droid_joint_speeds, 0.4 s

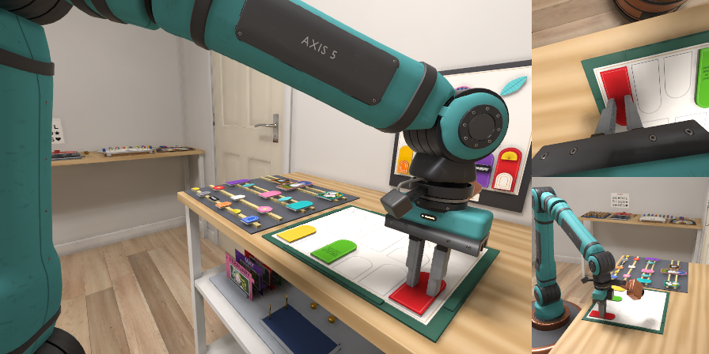R joints 71 5 109 0 66 -37, 262 -584 19, 0 0 -100, 56 83 0, 16. Base. Camera -111 -457 249, 93 29 -23, 30 -95 1

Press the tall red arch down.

[-0.01, -0.02, -0.03, 0.00, 0.04, 0.03, 0.85, 0.000, 0.000, 0.000]
